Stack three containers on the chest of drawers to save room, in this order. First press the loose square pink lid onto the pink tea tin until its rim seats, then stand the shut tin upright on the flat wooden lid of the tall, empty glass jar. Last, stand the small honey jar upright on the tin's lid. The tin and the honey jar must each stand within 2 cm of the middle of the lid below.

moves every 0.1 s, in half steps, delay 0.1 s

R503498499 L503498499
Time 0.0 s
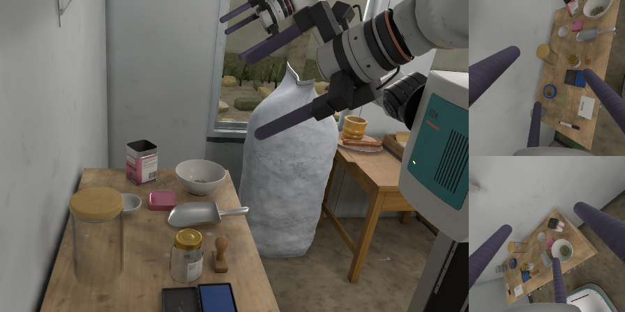C525 R502545552418556489485497599116e615573602 L517541390437563544575538553116e637523308

R499508490504502497500
R492526477508504493500
R482546463514506487500
R475564450519508483497
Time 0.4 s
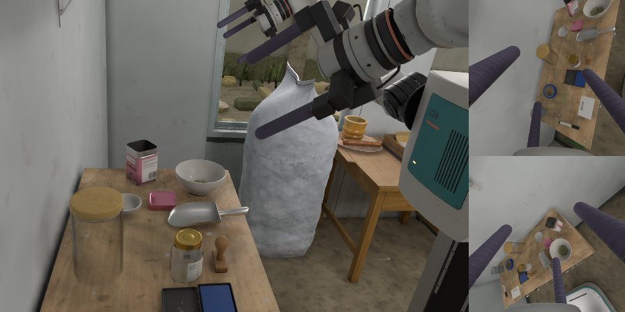C525 R500549549420560493486494599116e613571602 L517541390437563544575538553116e637523308

R473572442522510480500
R473572442522510480495
R473572442522510480500 L504498497
R473572442522510480500
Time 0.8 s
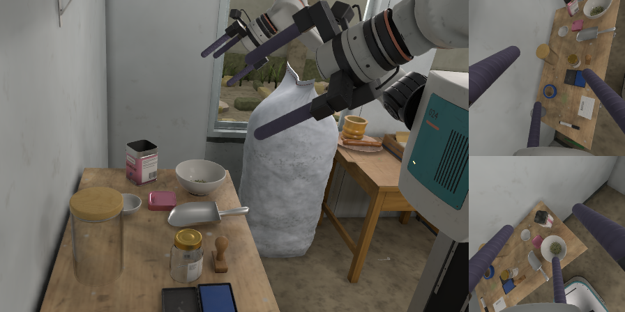C525 R493565537430571509491479597111e601558600 L517541390437563544576538553116e637523308

R473572442522510480500
R474570443522508480500
R475568445520508481500
R476564448520510481497
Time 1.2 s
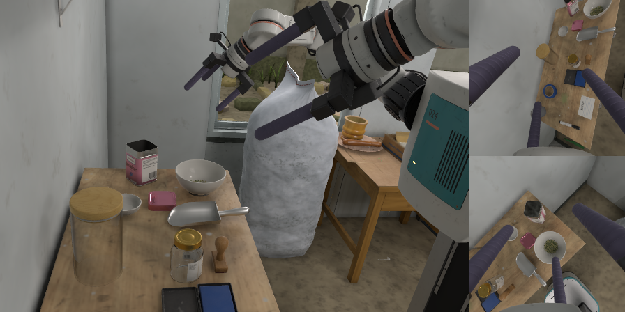C525 R486584522445578529494462592111e577539585 L517541389437563544575538553116e637523308

R476564448520510481496
R477562446519508483500e410482410
R477562446520506484497e413502409
R476562448520508484500e417510402 L504498502
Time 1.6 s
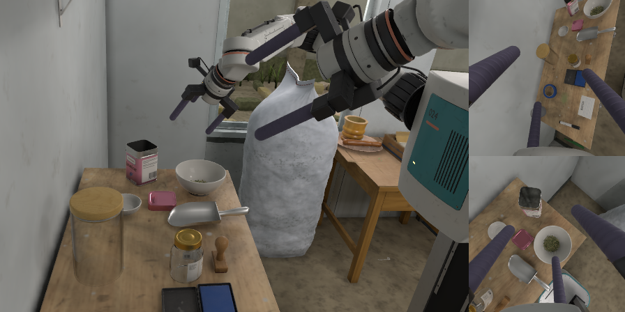C525 R481597512457580543495451587106e562534571 L517541389437563544575538553116e637523308

R476564448520508481500e423514394
R476564448520508481500e432524392
R476562448519508483497
R476560448519508483500e447538384
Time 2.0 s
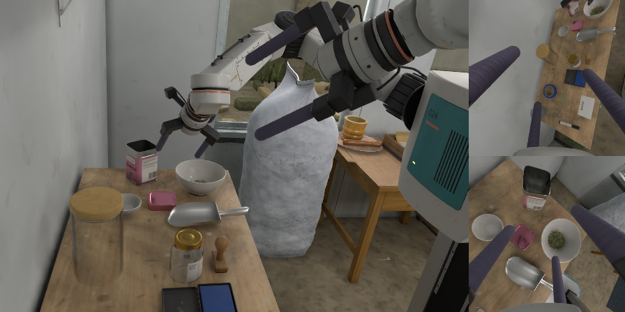C525 R475611500472577558492438578103e545537548 L517541389437563544575538553116e637523308

R478558449519508483500e455546382
R481554455517506486500e468540389
R484540466513504489500e481534410
R490522481506502494500
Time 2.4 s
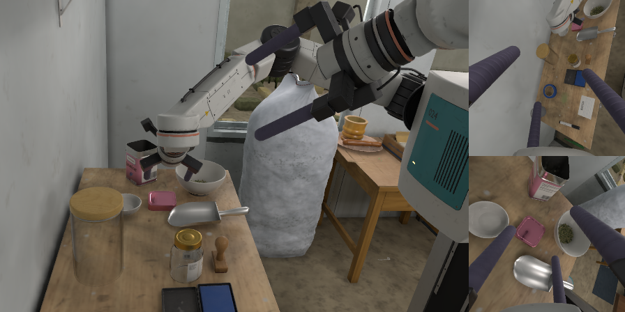C525 R470624489485570569488429570103e536545522 L517541389437563544575538553116e638523308

R498506495501500498500
hold
hold
hold
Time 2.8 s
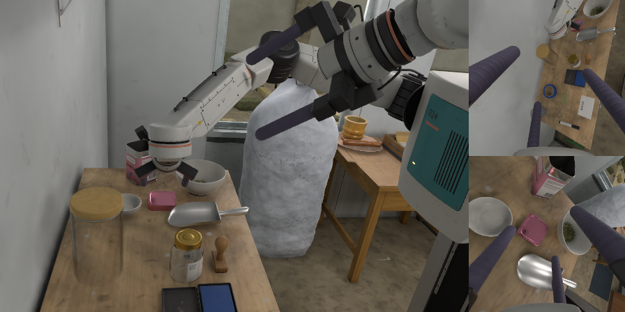C525 R469626488487570571487428568103e535547516 L517541389437563544575538553116e638523308

R500500500
R501502503
R499516513
R497536526
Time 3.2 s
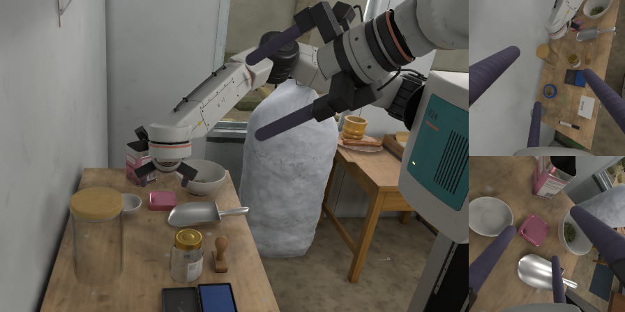C525 R469628488487570571487428568103e534549516 L517541389437563544575538553116e638523308

R496556537
R494564545
R493558542
R497546535
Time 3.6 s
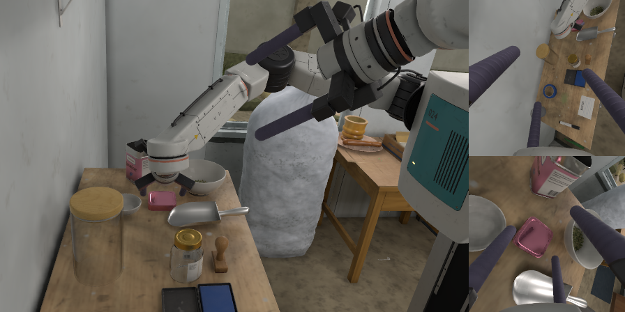C525 R467639496487570571487428568103e534555520 L517541389437563544576538553116e638523308

R499534527
R498524520
R499514513
R501504507502500501460
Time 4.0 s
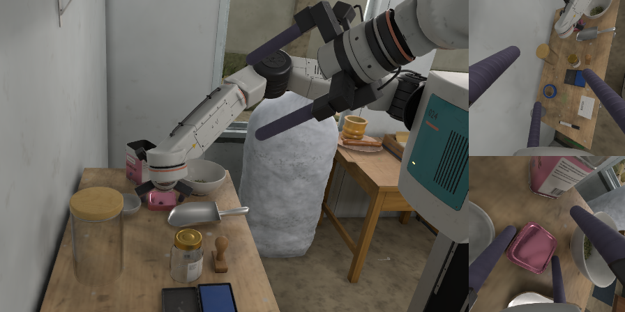C525 R467647501487570571487428568103e534560523 L517541389437563544575538553116e638523308

R503500504502500501460
R503500504500500500460
R500500504498500499460
R501498503500500500460
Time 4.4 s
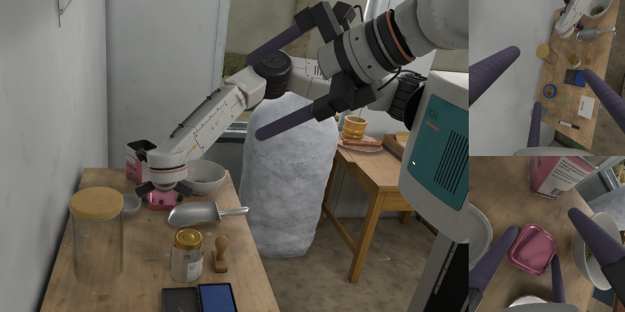C525 R466647501487569571487428568095e534560523 L517541389437563544575538553116e638523308

R501500503500500500460
hold
hold
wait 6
R504476502
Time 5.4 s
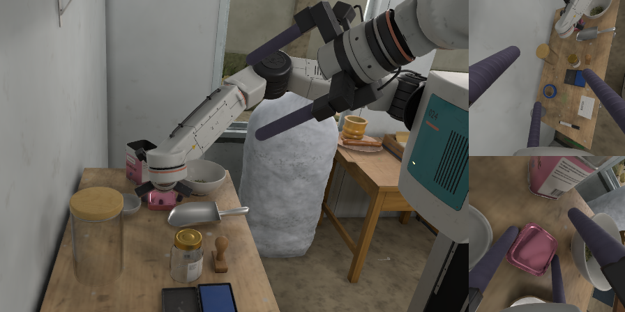C525 R466647502487569571488428568095e534561523 L517541389437563544575538553116e638523308

R504450502500498500500
R500422504500496500500
R498410508503492499500
R491414516505482498500
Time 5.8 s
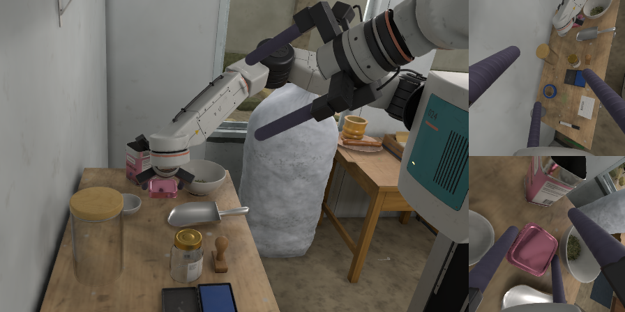C525 R466632502484569571485427567095e535550526 L517541389437563544576538553116e638523308

R484428521509472496500
R481444522511468497500e512468525
R483454523511468497500e511476526
R484458521511468497500e513478530
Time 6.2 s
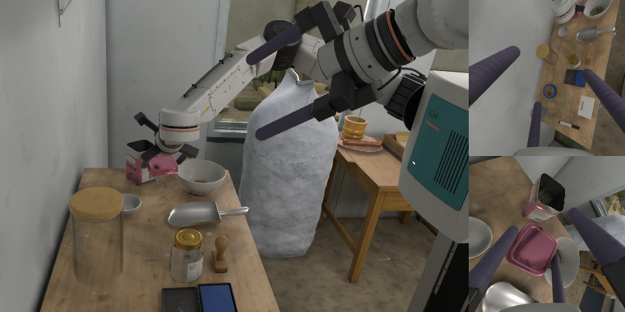C525 R462619506469564570468423556095e539541533 L517541389437563544576538553116e638523308

R484458521511468497500
R484460521511468497500
R485462519510468499500
R487470516507476499500
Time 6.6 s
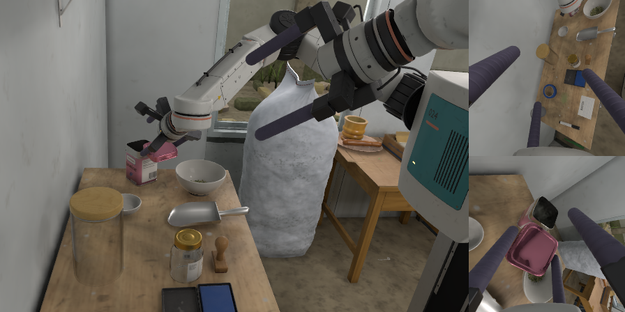C525 R458611510456560567456421542095e542536539 L517541389437563544576538553116e638523308

R492478511505484498500
R497488505
R501494503500498500500
R502498501
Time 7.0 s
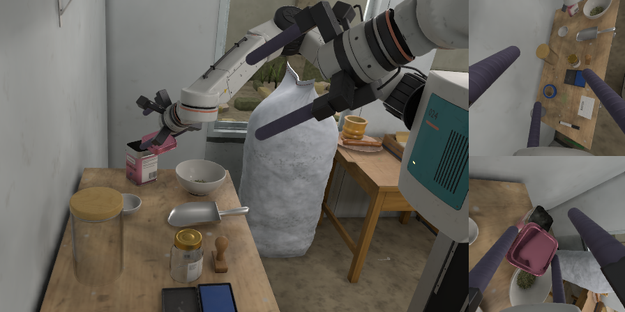C525 R457608512449558564451420534095e545534544 L517541389437563544576538553116e638523308

hold
hold
hold
R504498502
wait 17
R489500517
R473502533
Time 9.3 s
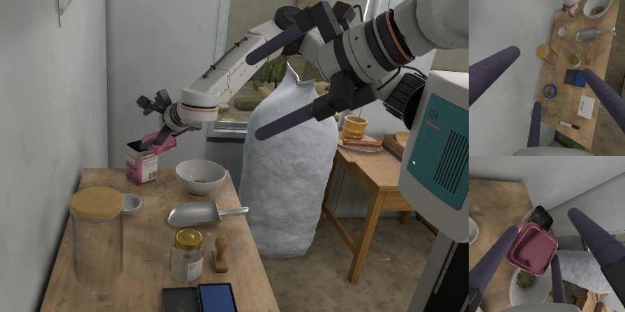C525 R457608512449558564451420535095e545534545 L517541389437563544575538553116e638523308

R459506546498500499500
R451508553
R451514555498500499500
R457518549
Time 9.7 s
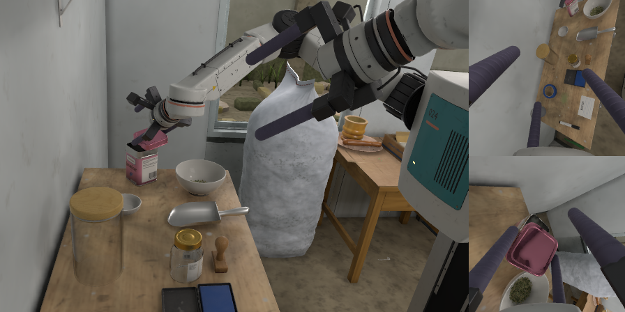C525 R448609521450559564451421535095e545537547 L517541389437563544575538553116e638523308

R475520529
R492524511
R501524503
R503518504
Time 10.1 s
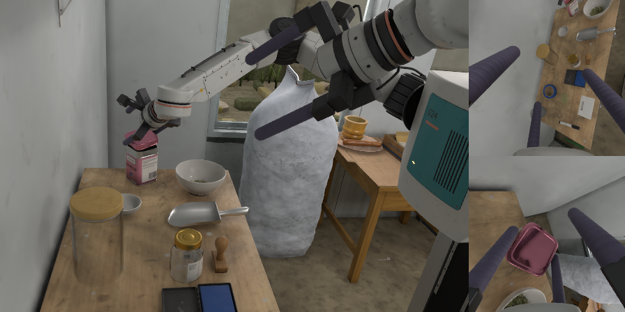C525 R441615528450560563450421536095e543543548 L517541389437563544575538553116e638523308

R501510510
R502506517496500500500
R503508515487500499500
R503514511479500500500
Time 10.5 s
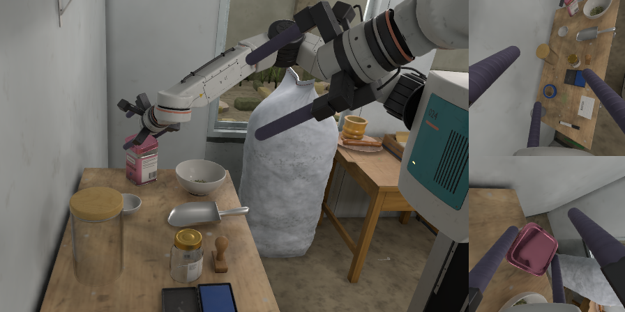C525 R441618530450560562450421536095e544544549 L517541389437563544576538553116e638523308

R502520508477500501500
R502520505477500501500
R503510504
hold
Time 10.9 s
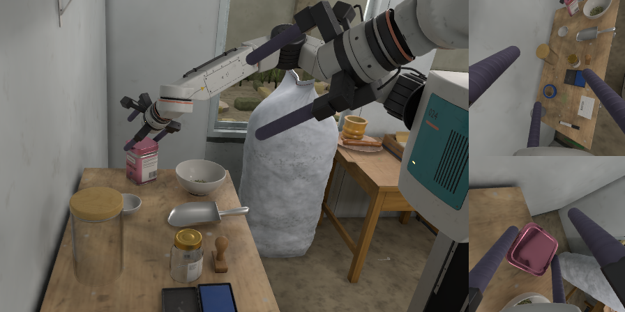C525 R441622531450570552451428549095e547547557 L517541389437563544576538553116e638523308

hold
hold
R503498499
R503498499
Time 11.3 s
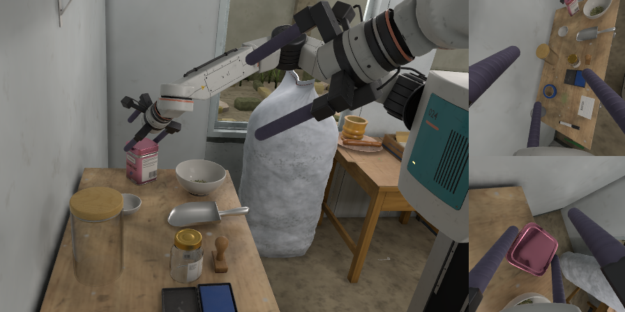C525 R441622532450570551451429550095e548547557 L517541389437563544576538553116e638523308

R504498497
hold
hold
R502498501498500499500
hold
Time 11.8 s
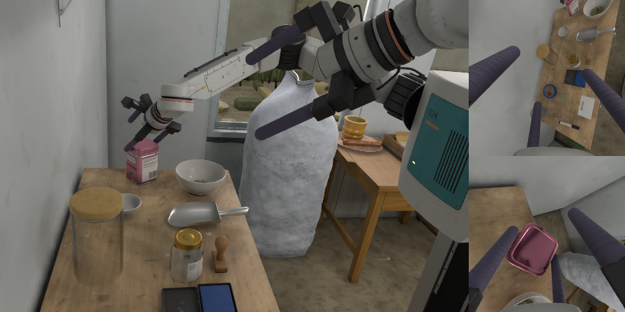C525 R442622531450571551450429550095e547547557 L517541389437563544576538553116e638523308

hold
R503498499
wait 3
R503500499
R503508499
R503514499
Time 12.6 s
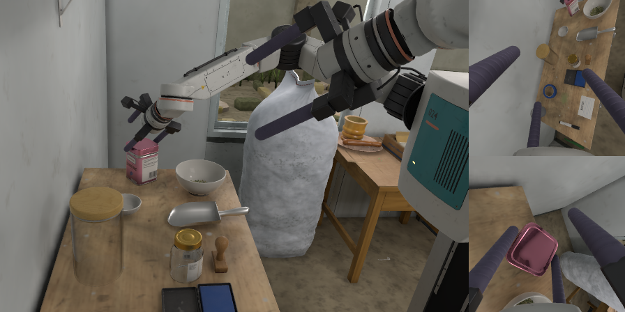C525 R442622531450571550450429550095e547547557 L517541389437563544575538553116e638523308

R502518501
R502524501
hold
R502520501
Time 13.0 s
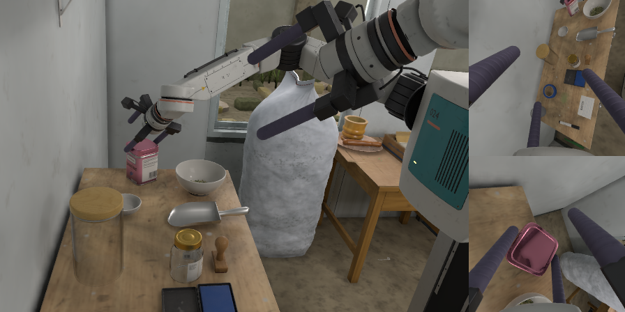C525 R442623531450570551451429550095e547548557 L517541389437563544575538553116e637523308

R502510501
R502494501e501504503
R504478500
R508460502
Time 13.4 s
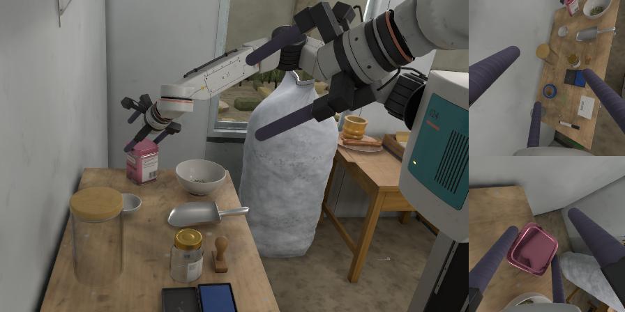C525 R442623531450571551450429550095e547548557 L517541389437563544576538553116e637523308

R522448505
R533450507
R533460507 L504498500
R525470505
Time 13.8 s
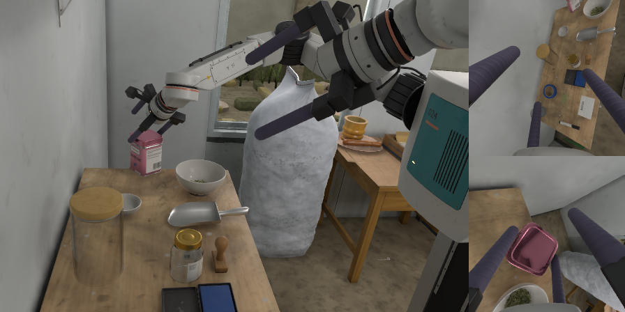C525 R445614532450571550450429550095e551544561 L517541389437563544575538553116e638523308

R514484503
hold
hold
hold
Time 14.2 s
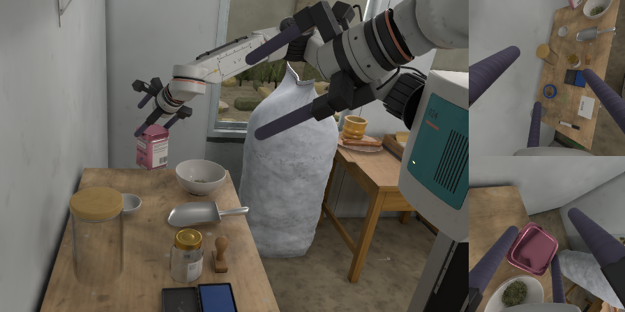C525 R448610533451571550450429550095e553542563 L517541389437563544576538553116e637523308

hold
hold
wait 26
R505482482500494500500
R508466461500488500500
